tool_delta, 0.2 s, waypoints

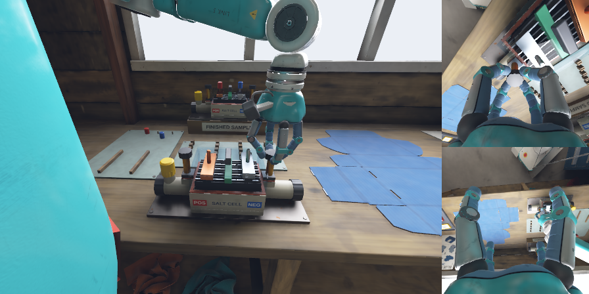R 253 -151 139, 0 100 0, -61 0 79, 126, tips 0 -73 123, 72 0 123, 0 72 123, -72 0 123. L 103 182 313, -2 100 1, -100 -2 1, 23, tips 0 18 122, 19 0 123, 0 -18 123, -17 0 123. Base. Head 53 28. Camera 299, 0 47 88, 100 0 0

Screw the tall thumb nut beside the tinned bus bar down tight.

R500499500m500500500 L501499499500500529508t500504500i505500500m500496500r495500500 B500500500 E498498
